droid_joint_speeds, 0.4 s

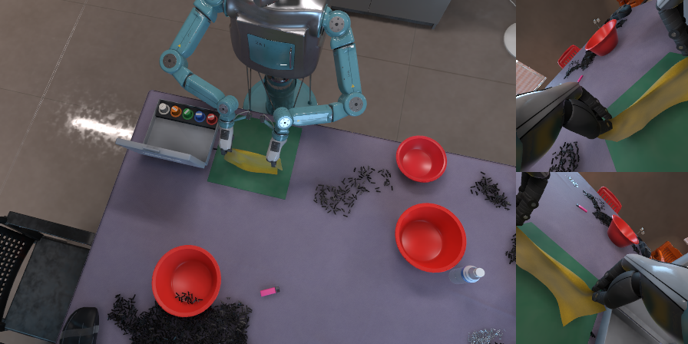R joints 75 26 -88 99 -147 75 -102, 539 -70 129, 0 0 -100, 100 3 0, 0, tips 15 39 124, 22 50 126, 4 50 124. L joints 58 31 -67 104 24 -82 66, 534 121 131, 1 0 -100, -100 -3 -1, 0, tips 15 -37 124, 22 -50 125, 4 -49 124. Torso joints 306. Base. Camera 1099 315 1800, -28 -13 -95, -29 95 -5

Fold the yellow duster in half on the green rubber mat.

[-0.19, 0.03, -0.12, 0.07, -0.25, -0.05, 0.18, 1.00, 0.000, 0.000, 0.000, 0.000, 0.000, 0.000, 0.000, 0.000, 0.000, -0.23, 0.05, -0.08, 0.07, -0.22, 0.12, 0.11, 1.00, 0.000, 0.000, 0.000, 0.000, 0.000, 0.000, 0.000, 0.000, 0.000, 0.000, 0.000, 0.000, 0.000]
